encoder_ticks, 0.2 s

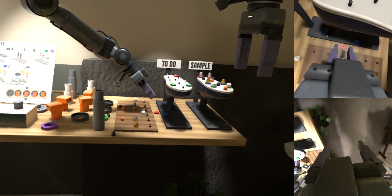R joints 20 -6 -16 82 0 -103 17, 525 -101 285, 0 0 -100, 0 -100 0, 94. L joints -19 -9 34 85 -27 -25 -11, 353 371 86, 65 2 -76, 4 -100 1, 32. Torso joints 710. Base. Camera 239 -600 345, 10 96 -27, 99 -8 6
2270,1982,1870,2984,2044,880,2241,94,1831,1947,2440,3018,1739,1758,1920,32,710,0,0,2048

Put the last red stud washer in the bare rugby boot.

2270,1982,1870,2984,2044,881,2241,94,1856,1969,2431,2915,1748,1848,1884,32,710,0,0,2048
